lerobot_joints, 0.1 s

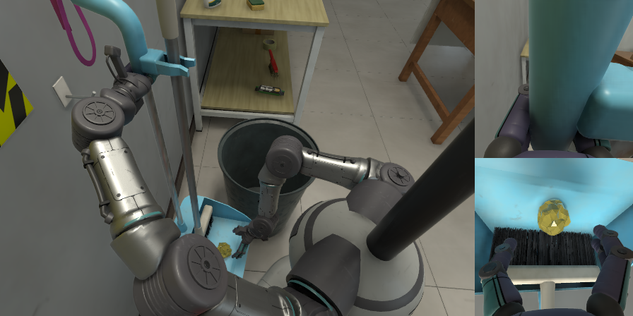R joints 98 -20 21 103 11 34 -126, 281 34 464, 35 35 -87, -70 71 0, 75, tips 0 -44 96, 8 43 97, -8 43 97. L joints 147 29 46 59 27 -46 27, 441 93 1075, 49 -87 0, -87 -49 4, 0, tips 0 -9 89, 8 9 91, -8 8 92. Torso joints 38. Camera 47 323 1333, 42 -50 -76, -74 -67 3
{"right_j1.pos": 97.5, "right_j2.pos": -20.3, "right_j3.pos": 21.2, "right_j4.pos": 102.9, "right_j5.pos": 10.6, "right_j6.pos": 33.6, "right_j7.pos": -126.4, "right_grip.pos": 91, "right_thumb_x.pos": 0.0, "right_thumb_y.pos": -43.7, "right_thumb_z.pos": 95.9, "right_index_x.pos": 7.6, "right_index_y.pos": 43.0, "right_index_z.pos": 96.6, "right_middle_x.pos": -7.6, "right_middle_y.pos": 43.0, "right_middle_z.pos": 96.6, "left_j1.pos": 146.7, "left_j2.pos": 29.3, "left_j3.pos": 45.6, "left_j4.pos": 58.7, "left_j5.pos": 27.0, "left_j6.pos": -46.3, "left_j7.pos": 27.2, "left_grip.pos": 0, "left_thumb_x.pos": 0.0, "left_thumb_y.pos": -9.0, "left_thumb_z.pos": 89.0, "left_index_x.pos": 7.6, "left_index_y.pos": 8.6, "left_index_z.pos": 91.0, "left_middle_x.pos": -7.6, "left_middle_y.pos": 7.8, "left_middle_z.pos": 91.5, "t1.pos": 38.3}

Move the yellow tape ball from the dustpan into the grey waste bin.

{"right_j1.pos": 97.6, "right_j2.pos": -20.3, "right_j3.pos": 21.2, "right_j4.pos": 103.0, "right_j5.pos": 10.6, "right_j6.pos": 33.6, "right_j7.pos": -126.4, "right_grip.pos": 91, "right_thumb_x.pos": 0.0, "right_thumb_y.pos": -43.5, "right_thumb_z.pos": 95.9, "right_index_x.pos": 7.6, "right_index_y.pos": 43.1, "right_index_z.pos": 96.5, "right_middle_x.pos": -7.6, "right_middle_y.pos": 43.1, "right_middle_z.pos": 96.5, "left_j1.pos": 146.9, "left_j2.pos": 29.0, "left_j3.pos": 45.3, "left_j4.pos": 58.4, "left_j5.pos": 26.9, "left_j6.pos": -46.8, "left_j7.pos": 28.0, "left_grip.pos": 0, "left_thumb_x.pos": 0.0, "left_thumb_y.pos": -23.5, "left_thumb_z.pos": 77.2, "left_index_x.pos": 7.6, "left_index_y.pos": 22.3, "left_index_z.pos": 80.4, "left_middle_x.pos": -7.6, "left_middle_y.pos": 23.1, "left_middle_z.pos": 80.1, "t1.pos": 38.2}
